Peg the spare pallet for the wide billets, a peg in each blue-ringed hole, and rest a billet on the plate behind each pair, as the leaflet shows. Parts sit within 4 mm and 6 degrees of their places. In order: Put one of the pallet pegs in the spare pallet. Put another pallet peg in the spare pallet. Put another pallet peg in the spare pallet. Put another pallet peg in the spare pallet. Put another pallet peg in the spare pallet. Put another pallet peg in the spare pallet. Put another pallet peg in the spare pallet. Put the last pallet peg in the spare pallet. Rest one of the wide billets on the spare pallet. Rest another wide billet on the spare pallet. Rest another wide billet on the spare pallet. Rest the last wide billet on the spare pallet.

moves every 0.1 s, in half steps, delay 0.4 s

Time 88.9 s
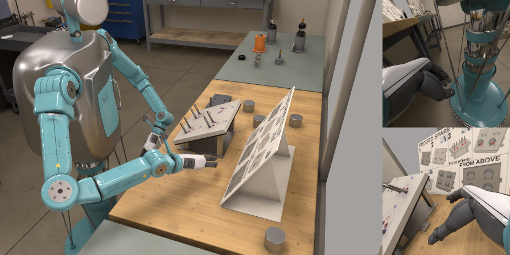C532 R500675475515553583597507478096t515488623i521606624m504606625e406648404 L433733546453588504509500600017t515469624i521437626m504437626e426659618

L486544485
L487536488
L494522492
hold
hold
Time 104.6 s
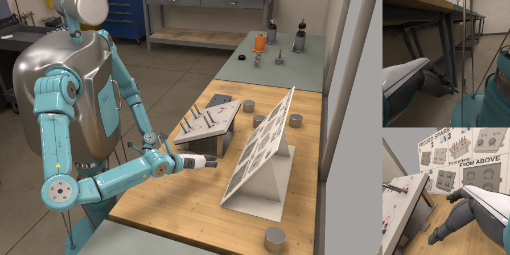C532 R500675475515553583597507478096t515488623i521606624m504606625e406648404 L428751525453583469459510590000t514462625i521454624m504446626e421666607

L491502482515530503500e546490449
L491504487513526503500e534492453
L492508493510520502500
L487510497508516503500
L489508497508514503500
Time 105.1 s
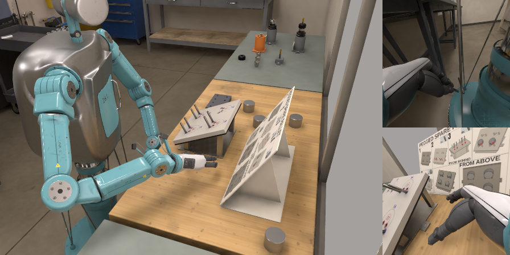C532 R500675475515553583597507478096t515488623i521606624m504606625e406648404 L427752520448585495484496599000t514462625i521454624m504446626e434664595

L494504496
hold
hold
L498504501503508501500
L496506502504514503500
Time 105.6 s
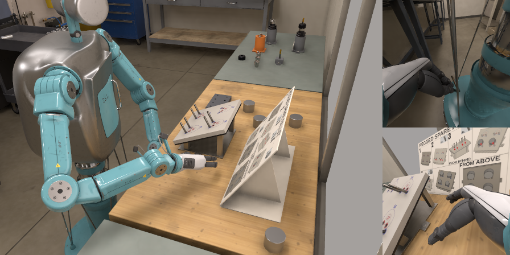C532 R500675475515553583597507478096t515488623i521606624m504606625e406648404 L424753518446584511501488599000t514462625i521454624m504446626e437663587

L496506500504510503500
L496504500
L496504500
L497504499
L499504498495496503500
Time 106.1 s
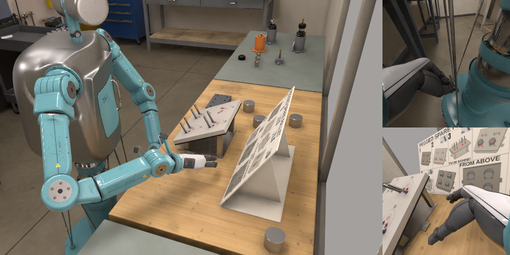C532 R500675475515553583597507478096t515488623i521606624m504606625e406648404 L423754519446583516507486599000t514462625i521454624m504446626e437664584

L501502497489492505500
L502502499488490506500
L504502498487490505500t501494498i500498500m500503498
L503502501485488506500
L501502502485486506500i500499500
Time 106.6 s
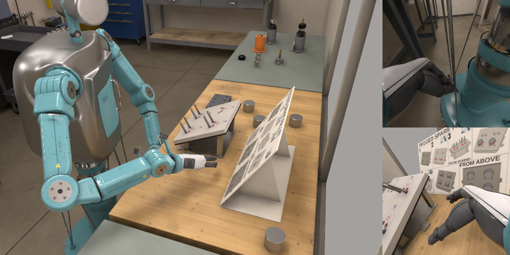C532 R500675475515553583597507478096t515488623i521606624m504606625e406648404 L423755519445582514506488599000t514462625i521454624m504446626e435665584

L500502500487488505500m500504498
L499502498487488505500
L498502496487490502500
L498502496489492501500
L497500495491494500500m501503499
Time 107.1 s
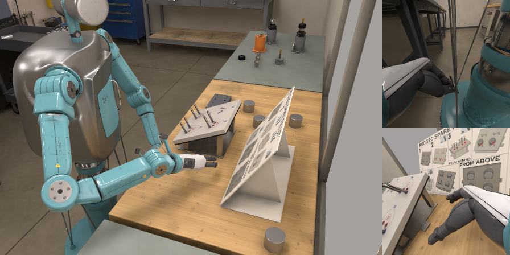C532 R500675475515553583597507478096t515488623i521606624m504606625e406648404 L423756518440580497496501600000t514462625i521454624m504446625e430667586

L496500493491492500500
L498502492491492500500
L497502495494494501500
L497502495496496500500
hold
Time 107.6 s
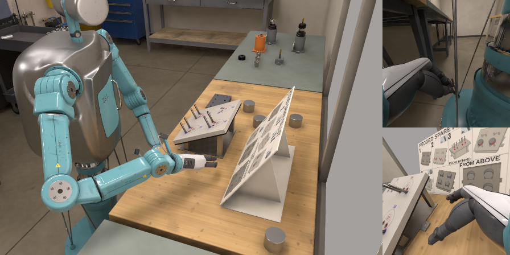C532 R500675475515553583597507478096t515488623i521606624m504606625e406648404 L423756516439578484488511599000t514462625i521454624m504446626e426669586

hold
hold
hold
L498502501
L499502503503504501500
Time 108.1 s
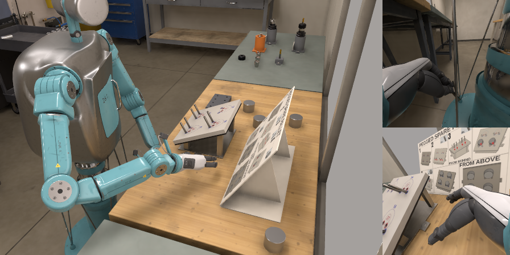C532 R500675475515553583597507478096t515488623i521606624m504606625e406648404 L422756515440577478484515598000t514462625i521454624m504445626e424670585

L500502504507506501500
L500502504509508500500
L500502504511508499500m500505498
L500500504509508500500
L501502506509506500500
L500502504509506500500t502493498i500499500
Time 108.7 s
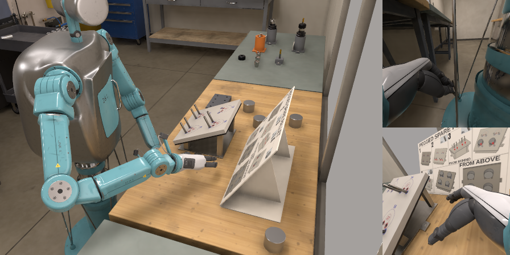C532 R500675475515553583597507478096t515488623i521606624m504606625e406648404 L422756516439577482487512598000t514462625i521454624m504445626e426669585

L500500504509508500500
L500500504510508502500
L502502504510506502500
L503498501m501505498
L504494500502502499500
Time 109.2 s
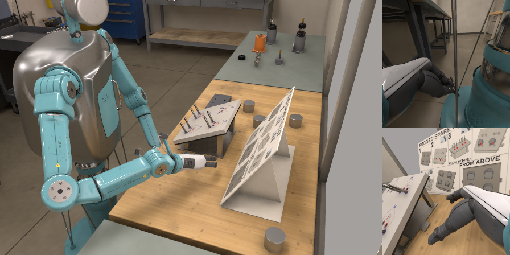C532 R500675475515553583597507478096t515488623i521606624m504606625e406648404 L423757517439579493493504600000t513462624i521454624m503446626e429668584

Lt502493498i500499500m501504498
hold
hold
L502500499504486503500
L504502500507472505500e497500529
